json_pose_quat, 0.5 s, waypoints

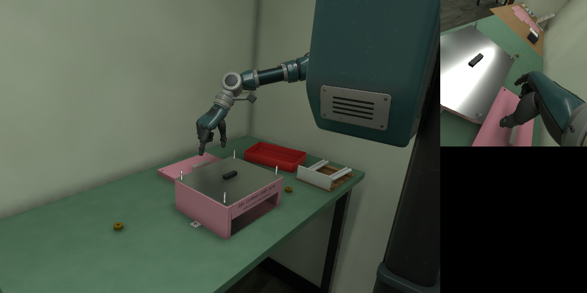R 525 -130 942, 0 -1 -100, 6 100 -1, 61, tips 15 -5 124, 15 98 125, 6 43 74, -10 40 66, -22 39 59. Camera -114 592 1322, 60 -71 -36, -76 -65 3
{"arm": {"position": [0.525, -0.130, 0.942], "rotation": [0.000, -0.029, -1.000, 0.003], "gripper": 0.061, "thumb": [0.015, -0.005, 0.124], "index": [0.015, 0.098, 0.125], "middle": [0.006, 0.043, 0.074], "ring": [-0.010, 0.040, 0.066], "little": [-0.022, 0.039, 0.059]}}

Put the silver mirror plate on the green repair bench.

{"arm": {"position": [0.407, -0.071, 0.962], "rotation": [0.003, -0.028, -1.000, 0.001], "index": [0.015, 0.099, 0.125], "middle": [0.006, 0.044, 0.074], "little": [-0.021, 0.040, 0.059]}}
